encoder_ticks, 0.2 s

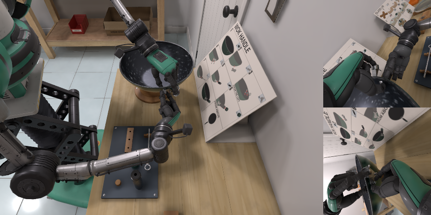R joints 8 24 0 87 104 -67 51, 486 -155 132, -2 95 31, 71 23 -66, 5, tips 15 32 125, 16 61 126, 6 44 74, -10 40 66, -21 39 59. L joints 95 17 -108 91 59 -23 39, 497 -154 154, 14 -24 -96, -50 82 -28, 31, tips 15 -15 124, 15 -77 125, 6 -45 63, -10 -43 56, -22 -42 51. Torso joints 304. Base. Camera 341 -603 646, 17 60 -78, 96 -29 -1
2137,2320,2052,3034,3232,1280,2630,5,15,32,125,16,61,126,6,44,74,-10,40,66,-21,39,59,3128,2240,819,3086,2719,1783,2493,31,15,-15,124,15,-77,125,6,-45,63,-10,-43,56,-22,-42,51,304,0,0,2048

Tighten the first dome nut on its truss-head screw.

2121,2306,2065,3048,3228,1303,2591,5,15,32,125,16,61,126,6,44,74,-10,40,66,-21,39,60,3122,2244,822,3086,2708,1784,2500,16,18,-33,121,17,-61,123,6,-45,63,-10,-44,56,-21,-42,51,304,0,0,2048
